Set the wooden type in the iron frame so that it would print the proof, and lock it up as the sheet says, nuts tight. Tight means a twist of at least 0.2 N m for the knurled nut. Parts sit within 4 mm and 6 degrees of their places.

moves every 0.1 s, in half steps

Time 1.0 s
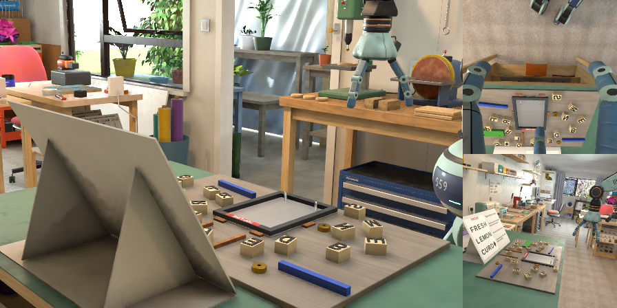C513 R579542574501600501526501404142t500418647i571541647m429541647e647434604

hold
B503499504
B512495513
B523490526
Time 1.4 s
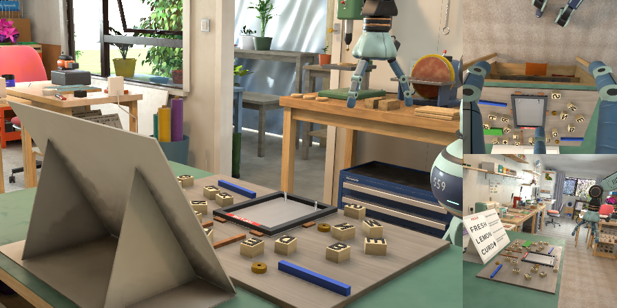C513 R578542572500600501529501404142t500418647i571541647m429541647e645434604

B534486540
B543483550
B551480558
B557478565
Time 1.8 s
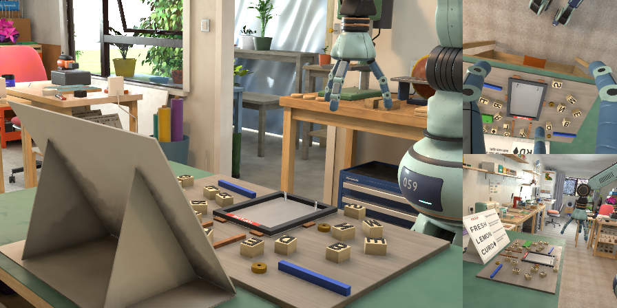C513 R562542562500600501544501410142t500418647i571541647m429541647e626434604

B559478567
B560478568
B556479564
B551481560
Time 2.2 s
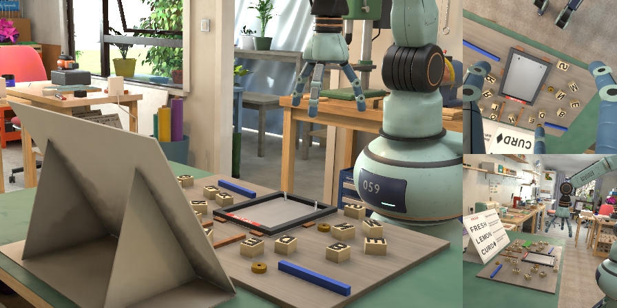C513 R546542544500600501561501421142t500418647i571541647m429541647e600434599

B545483553
B536486541
B526490530
B514494518
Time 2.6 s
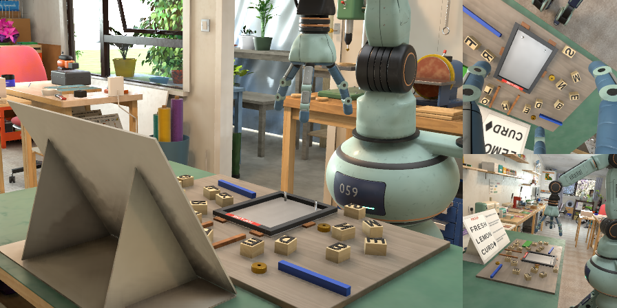C513 R538542533500600501570501428142t500418647i571541647m429541647e583434592

hold
hold
hold
hold
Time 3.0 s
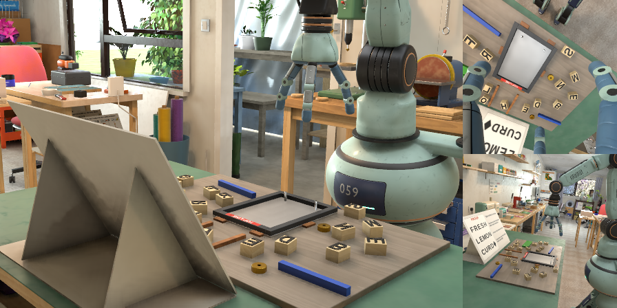C513 R539542533500600501570501429142t500418647i571541647m429541647e583434592

hold
hold
hold
R492498494500496500500t500503500i497498500m503498500
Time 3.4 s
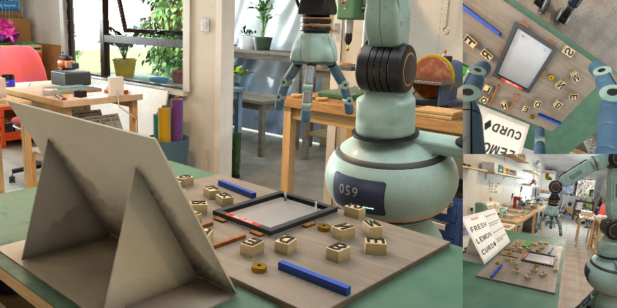C513 R539542533500600501570501429142t500418647i571541647m429541647e583434592

R480500487500492500500t500512500i490494500m510494500
R462510475500488500500i490494500m510494500
R448522466500486500500t500510500i491495500m509495500
R442528462500484500500t500507499i491495499m509495499
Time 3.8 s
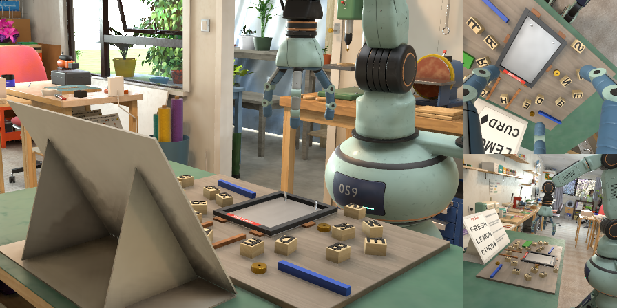C513 R530545527501600501577500436121t500431647i559534647m441534647e577436585

R442532460501484502500t500506500i491495500m509495500
R442536462499484502500t500505500i490495500m509495500
R445536463499484502500t500506500i490494500m510494500
R444538461501486502500t500507500i490494500m510494500
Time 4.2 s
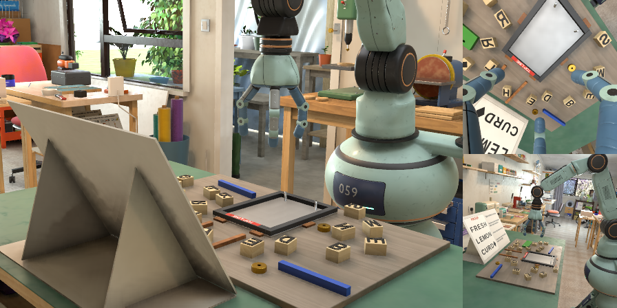C513 R517553518500600501585501447099t500438647i548528647m452528647e566442574

R442540462500486500500t500508500i490494500m510494500
R442542462498484501500t500508500i490494500m510494500
R443540464499484502500t500508500i490494500m510494500
R445542463499486502500t500508500i490494500m511494500
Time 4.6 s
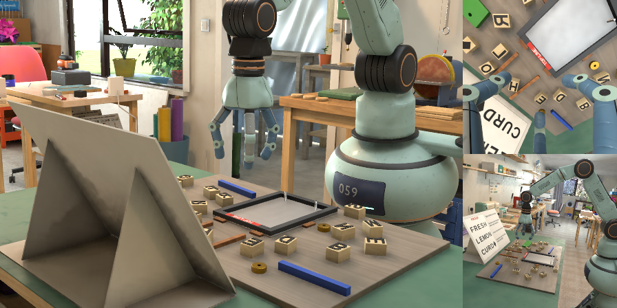C513 R506561510500600502590500456078t500447647i538522647m462522647e555451563

R444544461499486502500t500508500i495497500m505498500
R442546460499484502500t500512500i495497500m505497500
R442548462498484501500t500512500
R445550463498484501500t500501500
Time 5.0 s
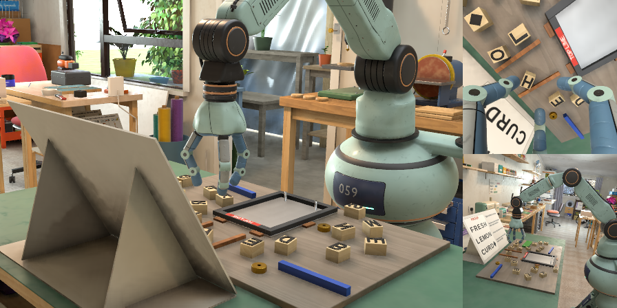C513 R493571501500600501594500466059t500459647i531518647m469518647e545464554

R447552463499486502500t500507498i488493496m512493496
R459546472499488502500t500504500i499500500m501500500
R474536482501490502500t500510498i491495497m509495497
R487518491t500502501i505503502m495503502
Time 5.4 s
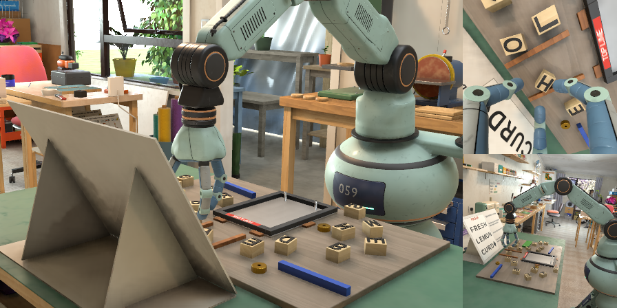C513 R484582494500600502597501476044t500467646i524514645m475514645e538476548

R498504499498498501500m496502501
R501500502
hold
R500502500
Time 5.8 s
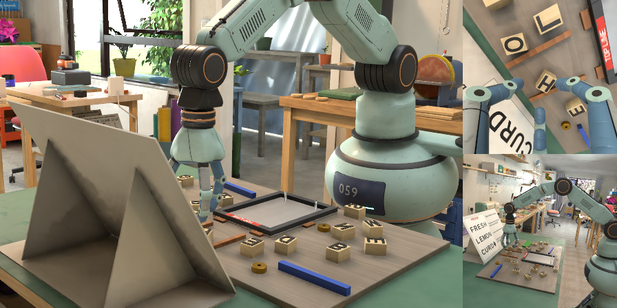C513 R484582494500600501597500477052t500466647i529517647m471517647e538477548

R499514502
R497530505
R497538505
R499540502
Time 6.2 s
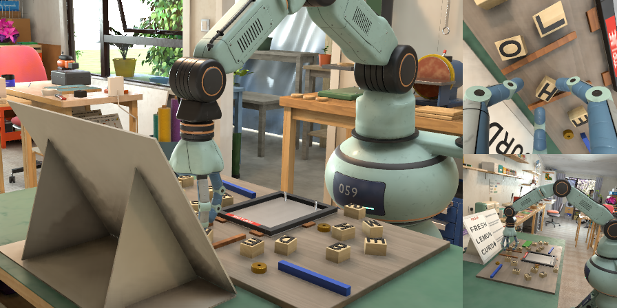C513 R484588495500600501597500477052t500466647i529517647m471517647e536479547

R500532500
R502520499t500505500i495497500m504498500
R500508500
Rt500505500m504498500
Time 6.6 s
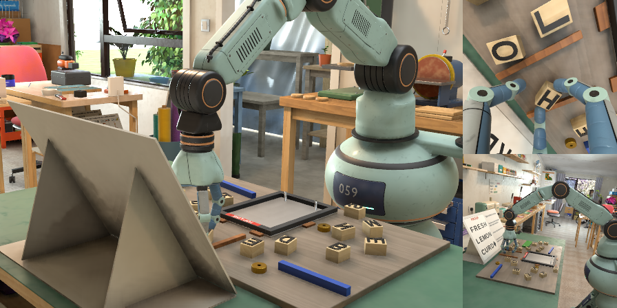C513 R484592495500600501597500477046t500469647i526515647m473516647e535482546

Ri497499499
Rt500504499i495497498m505497499
hold
R500498500t500503499i495497499
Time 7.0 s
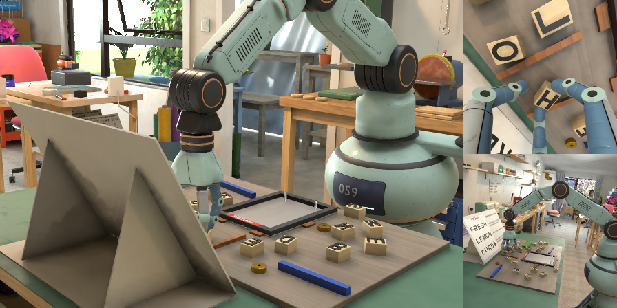C513 R484592495500600501597500477039t500474646i524513646m475513646e535482546

R500492500t500499500i500501500m501500500
R500484500i500502501
R500470500m502501500
R502458501500502500500
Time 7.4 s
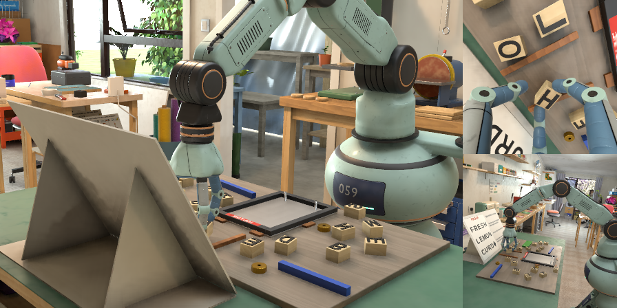C513 R484587495500600501597501476041t500472646i525514647m475514647e536480547

R515462509500510500500
R529476517500518500500m502500500
R554484533499526498500i498500499
R576486546499532498500i497500499m503500500
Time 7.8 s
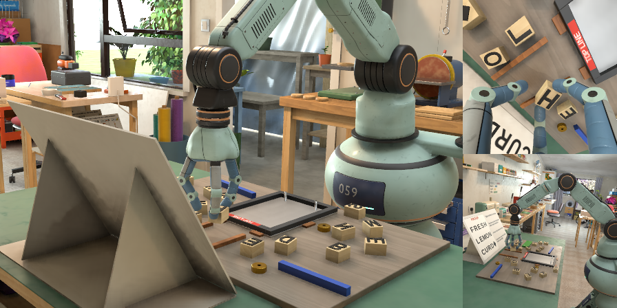C513 R492582501500600500592500461041t500472646i525515647m475514647e541470551

R584490552502534499500i497499499
R589496553502534499500
R589502553499534498500i497499499m503499499
R584508552499534498500
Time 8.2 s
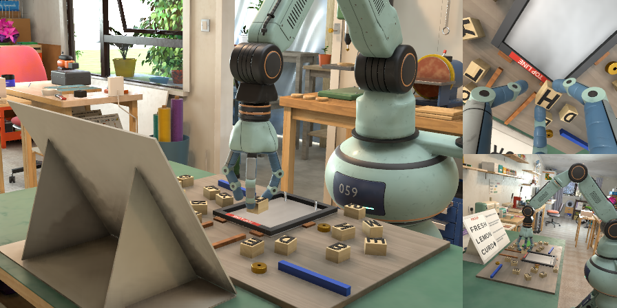C513 R509581512499600500581500441041t500472646i525514647m476515647e551457558

R562512539502528499500
R539514523502522499500i496499499
R517510510501514498500m503499499
hold
